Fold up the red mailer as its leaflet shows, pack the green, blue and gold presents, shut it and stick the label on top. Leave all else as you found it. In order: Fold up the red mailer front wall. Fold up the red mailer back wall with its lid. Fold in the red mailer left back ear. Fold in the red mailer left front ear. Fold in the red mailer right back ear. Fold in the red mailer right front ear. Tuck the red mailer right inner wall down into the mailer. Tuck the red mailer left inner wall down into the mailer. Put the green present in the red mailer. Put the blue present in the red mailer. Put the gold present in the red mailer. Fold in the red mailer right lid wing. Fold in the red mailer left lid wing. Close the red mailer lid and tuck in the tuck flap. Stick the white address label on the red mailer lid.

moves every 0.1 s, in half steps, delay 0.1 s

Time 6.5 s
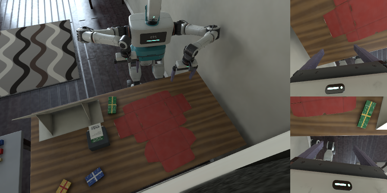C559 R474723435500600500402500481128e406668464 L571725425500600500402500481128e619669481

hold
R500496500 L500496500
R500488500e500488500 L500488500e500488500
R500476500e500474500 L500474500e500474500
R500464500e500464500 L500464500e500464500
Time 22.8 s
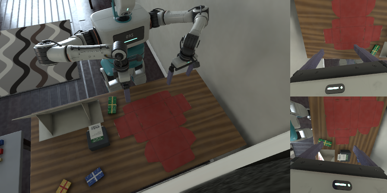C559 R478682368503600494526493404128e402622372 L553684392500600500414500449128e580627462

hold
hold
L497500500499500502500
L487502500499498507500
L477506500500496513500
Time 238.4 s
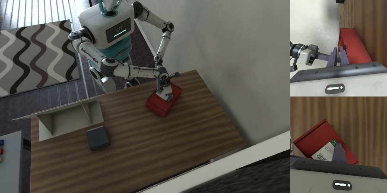C559 R553742395535594496514491401000e458659389 L531738407499515401483597515013e552704542

hold
L502500510
L500498528
L497490552
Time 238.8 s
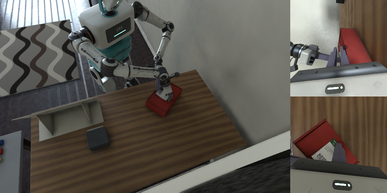C559 R553742395535594496514491401000e458659389 L531738408499515401483597515013e552704543

L494478575
R497498500e497486500 L491466588
R495478503e494476498 L487454590
R486468511 L487458567
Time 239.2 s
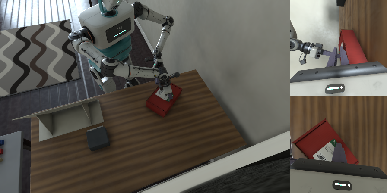C559 R553742395535594496514491401000e458658389 L529733423500516401483597516013e551698557

R471474520 L492478529
R467496522
R472516519 L500500497
R481524513
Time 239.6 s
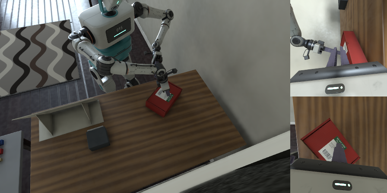C559 R547737398535594496514490401000e453653386 L527728432499516401483597516013e550692565

R492520507
R499516502
R500516500 L500500500
R500512500
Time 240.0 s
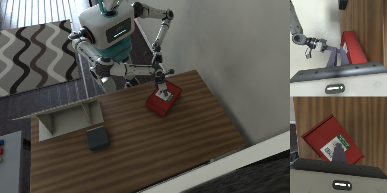C559 R545742400535594496514491401000e453655385 L527728432499515401483597515013e550692565

hold
R499498502
R495478503
R486466511e488470496
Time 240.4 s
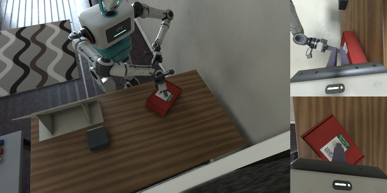C559 R545742400535594496514491401000e453655385 L527728432499515401483597515013e550692565

R471472520e481466492
R466496524e482480491
R471518520e488494493
R483524515
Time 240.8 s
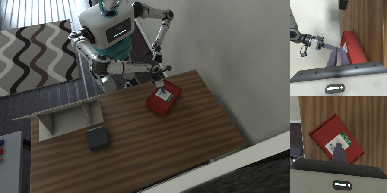C559 R539737404535594496514490401000e449649383 L527728432499515401483597515013e550692565

R493520505
R499516502
R500516500
R500512500
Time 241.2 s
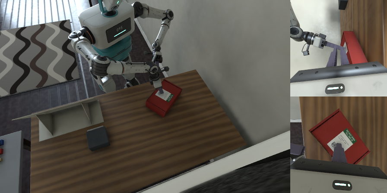C559 R537742405535594496514491401000e449650383 L527728432499515401483597515013e550692565

hold
hold
hold
R500488500500500500540 L500500500500500500540
R500466500500500500540 L500500500500500500540
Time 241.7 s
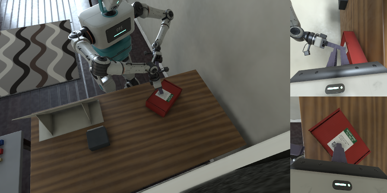C559 R537742405535594496514491401000e449651383 L527728432499515401483597515013e550692565

R499438502500500500540 L500500500500500500540
R492424504500500500540 L500500500500500500540
R488420508500500500538e479452501 L500500500500500500540
R486420511e479450504 L500500500500500500527
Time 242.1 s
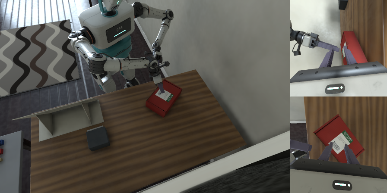C559 R536729406535594496514491401061e446645382 L527728432499515401483597515052e550692565

R484420513e479456504
R484426510
R489454507
hold
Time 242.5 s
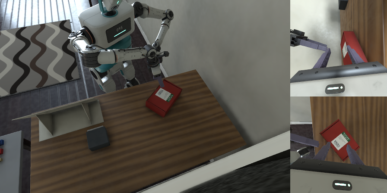C559 R533712408535594496514490401070e441636383 L527728432499515401483597515070e550692565

hold
hold
hold
hold
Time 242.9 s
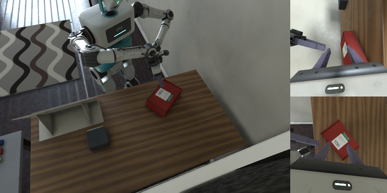C559 R533712408535594496514491401070e441635383 L527728432499515401483597515070e550692565

hold
hold
hold
hold
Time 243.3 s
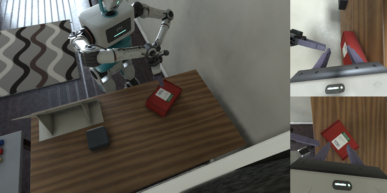C559 R533712408535594496514491401070e441635383 L527728432499515401483597515070e550692565

hold
hold
hold
hold
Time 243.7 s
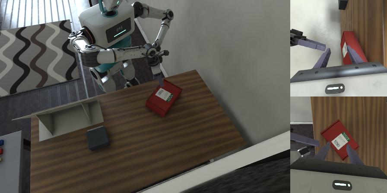C559 R533712408535594496514491401070e441635383 L527728432499515401483597515070e550692565

done
